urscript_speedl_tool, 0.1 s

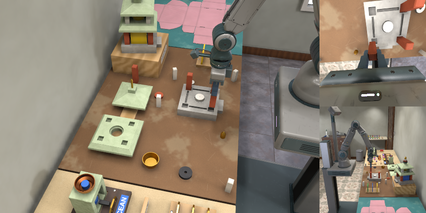R 201 726 784, 0 100 0, 21 0 98, 21. Base. Camera 873, 0 72 69, 100 0 0

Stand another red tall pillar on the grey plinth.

speedl(in_tool([0.002, 0.014, 0.055, 0.00, 0.00, 0.00]), a=5)
rq_move(229)
set_base([0.000, 0.000, 0.00])
